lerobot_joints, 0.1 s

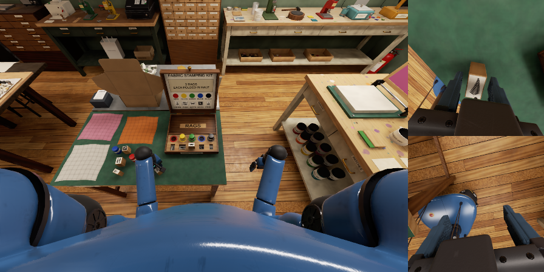R joints 22 -8 114 0 -106 -22, 360 -330 872, 0 0 -100, 0 -100 0, 94. L joints 14 -10 111 0 -102 35, 364 286 848, -1 1 -100, 75 -66 -1, 47. Torso joints 745. Base. Head 0 58. Camera 99 0 1657, 53 0 -85, 0 -100 0
{"right_j1.pos": 22.3, "right_j2.pos": -7.9, "right_j3.pos": 113.7, "right_j4.pos": 0.1, "right_j5.pos": -105.6, "right_j6.pos": -22.3, "right_grip.pos": 100, "left_j1.pos": 13.6, "left_j2.pos": -9.8, "left_j3.pos": 111.0, "left_j4.pos": -0.4, "left_j5.pos": -101.6, "left_j6.pos": 34.7, "left_grip.pos": 50, "t1.pos": 745.2, "forward.pos": 0.0, "left.pos": 0.0, "turn_left.pos": 0.0, "pan.pos": 0.1, "tilt.pos": 58.0}

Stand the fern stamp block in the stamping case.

{"right_j1.pos": 22.3, "right_j2.pos": -7.9, "right_j3.pos": 113.7, "right_j4.pos": 0.1, "right_j5.pos": -105.6, "right_j6.pos": -22.3, "right_grip.pos": 100, "left_j1.pos": 13.6, "left_j2.pos": -9.8, "left_j3.pos": 111.0, "left_j4.pos": -0.4, "left_j5.pos": -101.5, "left_j6.pos": 34.7, "left_grip.pos": 44, "t1.pos": 745.2, "forward.pos": -0.1, "left.pos": 0.1, "turn_left.pos": 0.0, "pan.pos": 0.2, "tilt.pos": 58.0}
